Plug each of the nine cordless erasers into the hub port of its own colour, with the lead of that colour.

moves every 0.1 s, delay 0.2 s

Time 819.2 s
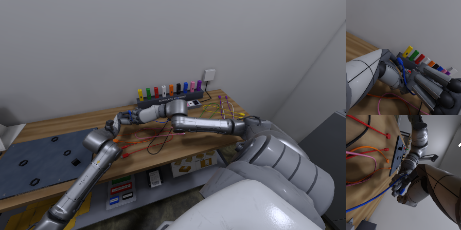C543 R452613370434536566428492432013t515530634i516571635m506547580r489543571e587606337 L450620372580534550553500415011t516469622i518430624m507453580r489457571e404624241 E460542

L492500497e492495499
L490496493
L487493491
R503498496 L479488487
R507495494 L469483482
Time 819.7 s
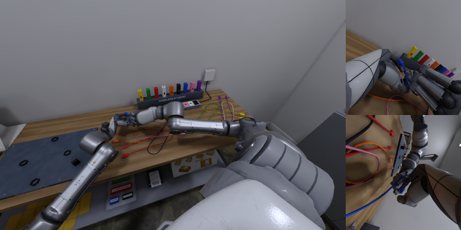C543 R450615371434536566428492432013t515530634i516571635m506547580r489543571e585607338 L445621371579534551554500416011t517469623i518430624m507453580r489457571e399622239 E460542

R514492492 L463479479
R520489491 L463477480
R530486491 L467478483e466475485
R538483494 L473482486e472477488
R543482496 L479487489e479481491
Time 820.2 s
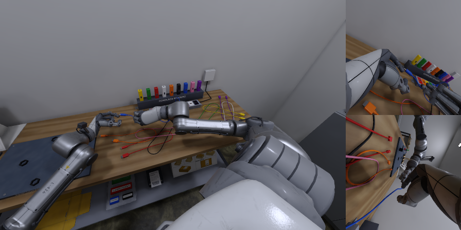C543 R459611368434536566428492432013t515530634i516571635m506547580r489543571e594602335 L428611363579534551554501416011t517468623i518430624m507453580r489457571e384614231 E460542

R544482499 L486490492
R545482500 L491494495
R544482502
R539484502
R532486502
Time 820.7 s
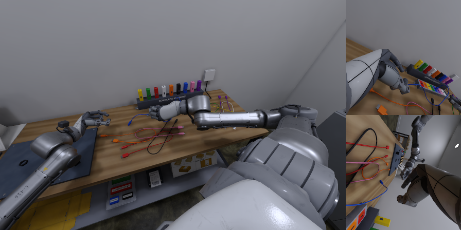C543 R481602368434537565428492431013t515530634i516571635m506547580r489543571e615576328 L421607359579534551554500416011t517468623i518430624m507453580r489457571e377608227 E460542

R524489502
R517492501
R510495500
hold
hold
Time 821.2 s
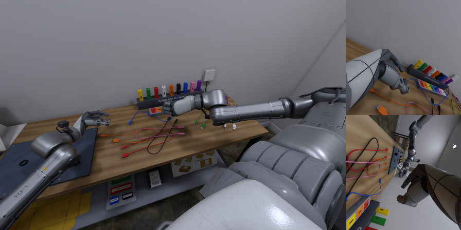C543 R492598369434537565428492431013t515530634i516571635m506547580r489543571e622559322 L421607360579534551554500416011t517468623i518430624m507453580r489457571e377608227 E460542

hold
R501499499
hold
hold
hold
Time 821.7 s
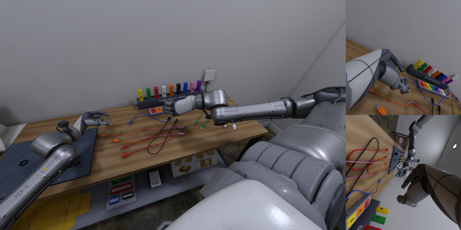C543 R493598369434536566428492432013t515530634i516571635m506547580r489543571e622559322 L421607359579534551554500416011t517468623i518430624m507453580r489457571e377608227 E460542

hold
hold
hold
hold
R508489492 L494491494
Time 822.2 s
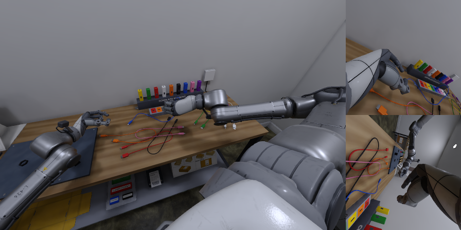C543 R493598369434536566428492432013t515530634i516571635m506547580r489543571e622559322 L421607359579534551554500416011t517468623i518430624m507453580r489457571e377608227 E460542

R517481487i501500500 L490482487
R523487490 L492474477
R523498498e505474488 L500474470
R517508506i499500500e501486496 L509482473
R508511509e499495503 L517491479
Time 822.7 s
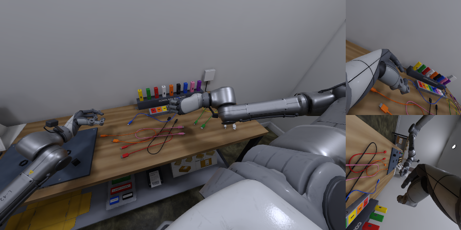C543 R500594367434537566428492431013t515530634i517571635m506547580r489543571e626549316 L419599352579534551554501416011t517468623i518430624m507453580r489457571e372605221 E460542

R503508507 L518498486
L514498490
L508499493
hold
hold
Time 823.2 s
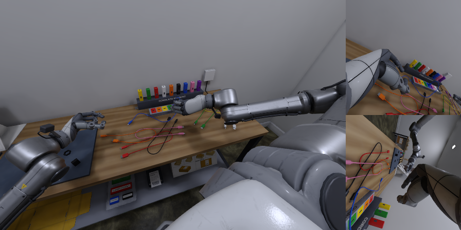C543 R503597369434536566428492431013t515530634i517571635m506547580r489543571e626547316 L426597345579534551554500416011t517468623i518430624m507453580r489457571e374609218 E460542

hold
hold
hold
L500500499
hold
hold
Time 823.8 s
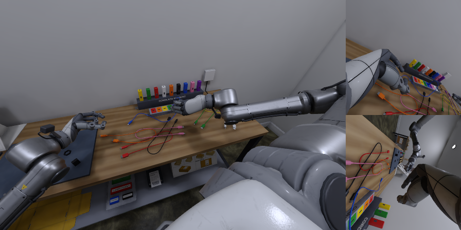C543 R503597369434536566428492432013t515530634i517571635m506547580r489543571e626547316 L426597345579534551554500416011t517468623i518430624m507453580r489457571e374609218 E460542

hold
B500497497
B499488487
B498474474
B497461460
B496450449
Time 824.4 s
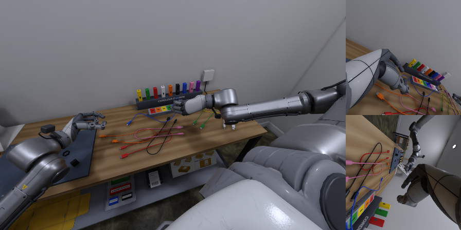C542 R503596370434537566427493432013t515530634i517571635m506547580r489543571e628547317 L426597346579533551554500416011t517468623i518430624m507453580r489457571e376609219 E460542

B495442440
B494437435
L501499499 B493437434
B493439436
B494445443
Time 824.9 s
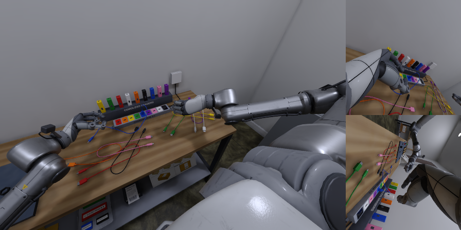C543 R503597369434537566428492432013t515530634i517571635m506547580r489543571e631547315 L426597345579534550554500416011t517468623i518430624m507453580r489457571e377609223 E460542

B496453452
B497465463
B499479477
hold
hold
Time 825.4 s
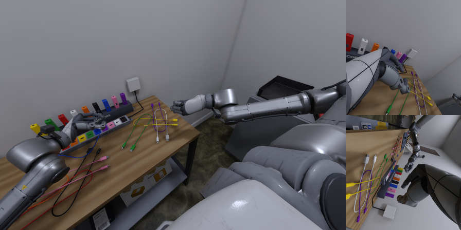C543 R502597368434536565428492431013t515530634i517571635m506547580r489543571e626547315 L425597345579534551554500416011t517468623i518430624m507453580r489457571e373609217 E460542

hold
hold
hold
R502500500
hold
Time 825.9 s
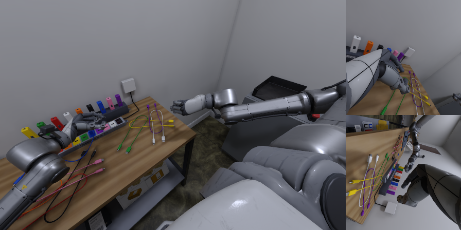C543 R503597369434536566428492432013t515530634i517571635m506547580r489543571e626547316 L426597345579534551554500416011t517468623i518430624m507453580r489457571e374609218 E460542

hold
E504500
E523500
L501499499 E554500
E589500
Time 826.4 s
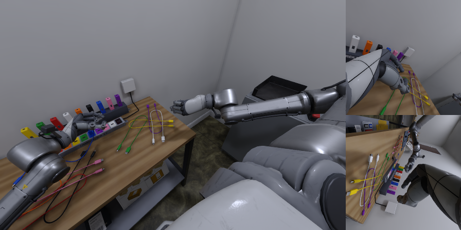C543 R504597369434536566427492432013t515530634i517571635m506547580r489543571e627547315 L426597346580534550553500415011t517468623i518430624m507453580r489457571e374609219 E460542

E616500
E628500
E622500
E599500
E563500
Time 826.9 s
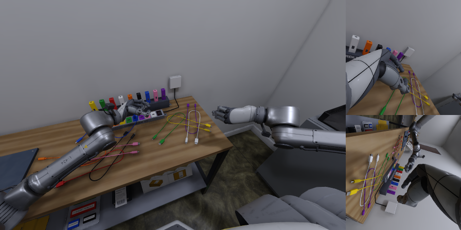C543 R577597346479536591402492480013t515530634i517571635m506547580r489543571e654547236 L500597367594534501501500400011t517468623i518430624m507453580r489457571e388609286 E492542

hold
hold
hold
hold
hold
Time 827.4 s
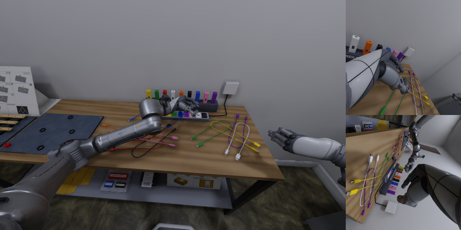C543 R601597326499536593400492502013t515530634i517571635m506547580r489543571e652547202 L530597363592534480479500402011t517468623i518430624m507453580r489457571e404609309 E504542

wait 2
R500499500
R502499502500501500500
R505500505500503500500
R508500508500505499500
R510501510500505499500
R511502513499506499500
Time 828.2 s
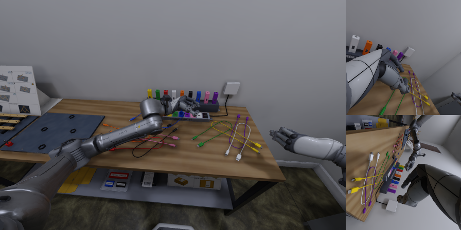C543 R604597328503537593400492506013t515530634i517571635m506547580r489543571e652551202 L530597363592534480479500402011t517468623i518430624m507453580r489457571e404609309 E504542

R511503516498507500500
R509503518498507501500
R507505520497506501500
R502507521496504501500e502526519
R496508522495503501500e501530523
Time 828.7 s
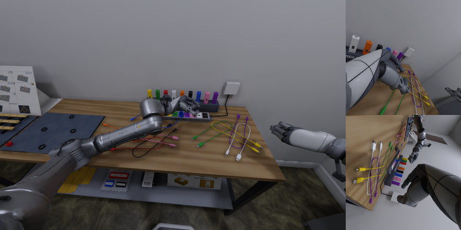C543 R609600337513540591402492517013t515530634i517571635m506547580r489543571e653561206 L530597363592534480479500402011t517468623i518430624m507453580r489457571e404609309 E504542

R488508523494500502500e500532528
R482507524493498502500e499530535
R475506524493496501500e498526540
R468505522492494501500e497523542
R462502521492491501500e496519545
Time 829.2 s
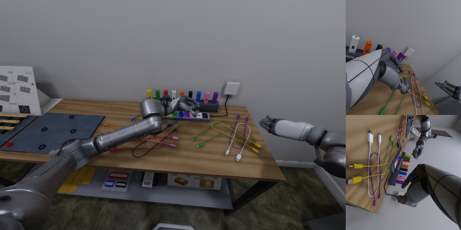C543 R603605350511549586402491517013t515530634i517571635m506547580r489543571e652577221 L530597363592534480479500402011t517468623i518430624m507453580r489457571e404609309 E504542

R457499518492488500500e495515547
R455497516493487499500e494509548
R454494512494486498500e492506547
R455493508495486497500e491504545
R458492505495486497500e490502542
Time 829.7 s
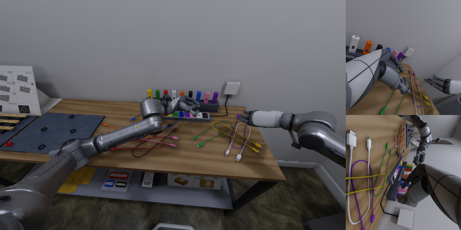C543 R579605359494561579400494496013t515530634i517571635m506547580r489543571e649584244 L530597363592534480479500402011t517468623i518430624m507453580r489457571e404609309 E504542

R462491503496487497500
R467491501496488497500
R473493499497490497500
R480494499498492498500
R487495499499494499500
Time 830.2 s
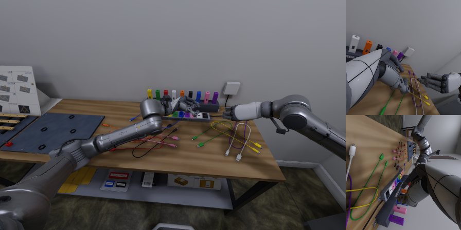C543 R563603360483566573402499478013t515530634i517571635m506547580r489543571e645584261 L530597363592534480479500402011t517468623i518430624m507453580r489457571e404609308 E504542

R493496499
R497498499
hold
hold
R486497498 L486500502500499502500
R471496496 L470501505501497504500
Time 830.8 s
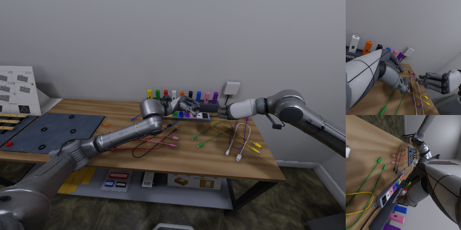C543 R560602360479567571404500473013t515530634i517571635m506547580r489543571e644584265 L530597363592534480479500402011t517468623i518430624m507453580r489457571e404609308 E504542

R455494495 L454502509501495506500
R446493494 L446503511501493508500
R442492493 L444504511502492510500
R442492493 L444505511502491511500e462475487
R442492493 L444504511501491512500e464473487
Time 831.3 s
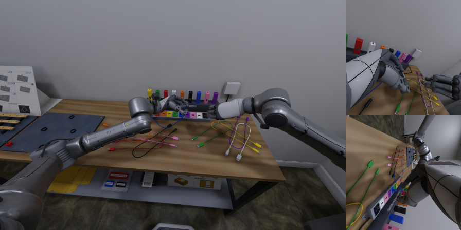C543 R541600358480567571404500473013t515530634i517571635m506547580r489543571e635590277 L511599367589543488487500401011t517468623i518430624m507453580r489457571e388602303 E504542

R442492493 L444505511500490513500e468473487
R443493493 L445505511500489514500e472474487
R443493493 L447506511500488515500
R443493493 L450506510499488516500
R445492493 L454507509498488516500
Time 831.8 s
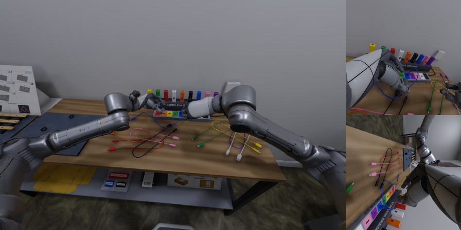C543 R512596355480567571404500473013t515530634i517571635m506547580r489543571e614598296 L483603374578562504505500400011t517468623i518430624m507453580r489457571e372589295 E504542

R453493494e455505524 L457507509497487516500
R462494495e463504518 L460508509496487516500
R474496496e473502511 L465508508495487516500
R482497496e482501507 L468509507495488516500
R491498498e490502503 L471508507495488516500
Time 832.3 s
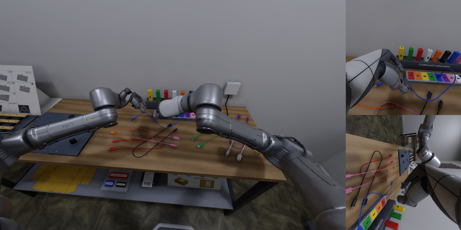C543 R487593353480567571404500473013t515530634i517571635m506547580r489543571e594600308 L457608380554583516529499404011t517468623i518430624m507453580r489457571e367580294 E504542

L472510507494487516500
L475510507493487516500
L478511506492487515500
L481512505492487514500
L483513505491487514500
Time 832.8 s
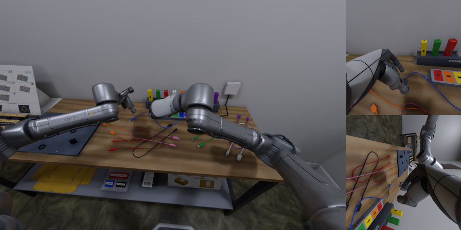C543 R484593353480567571404500473013t515530634i517571635m506547580r489543571e591600309 L442614384529594516548500412011t517468623i518430624m507453580r489457571e370575299 E504542

L486515505490487514500e521498523
L490516504490488513500
L494517503492491510500
L496516501495494507500
L499510500497497504500
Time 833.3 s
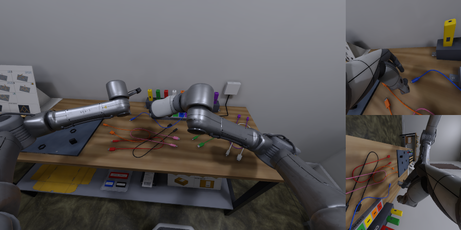C543 R484593353480567571404500473013t515530634i517571635m506547580r489543571e591600309 L433622386505600503566499425011t517468623i518430624m507453580r489457571e378575308 E504542

R500499498
hold
L501499499
hold
hold
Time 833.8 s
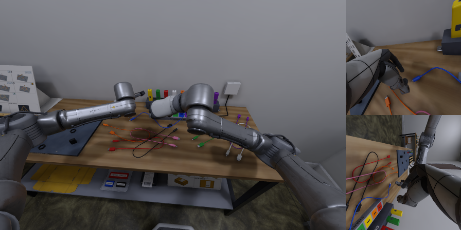C543 R484593352480567571404500473013t515530634i517571635m506547580r489543571e591601309 L432626386500600500569500427011t517468623i518430624m507453580r489457571e380577310 E504542

R502499499 L502499499
R503500499
L502498499
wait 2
L501499499
L503505500
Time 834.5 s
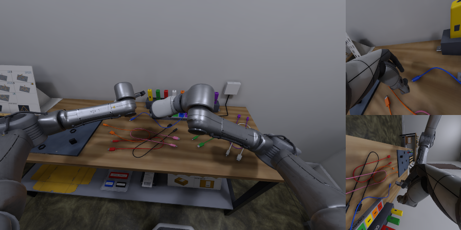C543 R484593352480567571404500473013t515530634i517571635m506547580r489543571e591601308 L432626386500600500569500427011t517468623i518430624m507453580r489457571e381577310 E504542

L506517502501501500500
L508526502501502500500
R501499499 L505527501
L502520499
L500514498
L501508499
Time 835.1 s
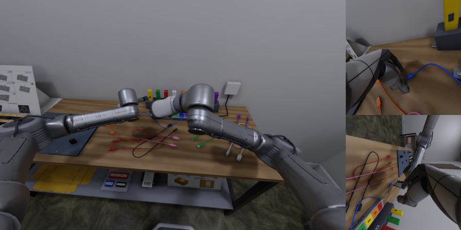C543 R484593352480567571404500473013t515530634i517571635m506547580r489543571e591601308 L434636387500600500567500426011t517468623i518430624m507453580r489457571e383583310 E504542

L501504499
L501501499
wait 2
Lt501496500i500502501
Lt501495500i500504501
Lt501494500i500505500
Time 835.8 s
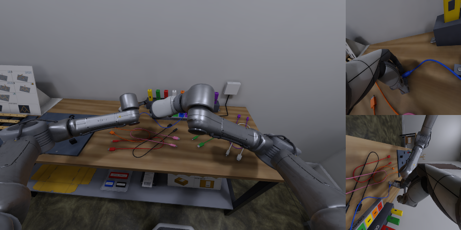C543 R485593353480567571404500473013t515530634i517571635m506547580r489543571e591601309 L434639387500600501568500426011t517468623i518430623m507453580r489457571e383584310 E504542

Lt501494500i500505500
Lt501494500i501505500
Lt501494500i501505500
Lt500498499i500501499
Lt501493497i501507497m500500498r500500499
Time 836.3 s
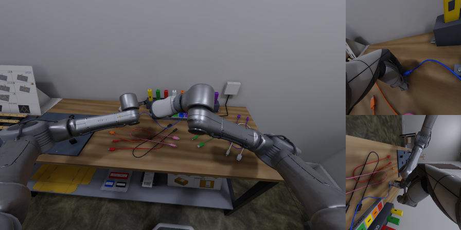C543 R485593353480567571404500473013t515530634i517571635m506547580r489543571e591601309 L434639387500600501568500426000t518460623i519435624m507453580r489457571e383584310 E504542

Lt501487494i502512494m500500496r500500497
Lt502485493i503515493
L501498498t501486494m500500497r500500497e501495503
L501492498t501486494m500500497r500500497e500493503
L501484498t501486495m500500497r500500497
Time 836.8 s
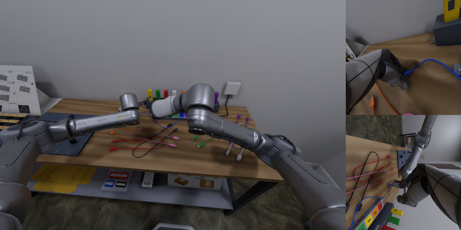C543 R485593353480567571404500473013t515530634i517571635m506547580r489543571e591601309 L434639387500600500568500426000t518458622i520436623m507453576r489457568e383584310 E504542

L503474497t501486494m500500497r500499497
L504469495502502498500t501486494m500500497r500499497
L505468493506504494500t501486494m500500497r500499497
L505472490509506489500t501486494m500500497r500499497
L506476489510508487500t501486494m500499498
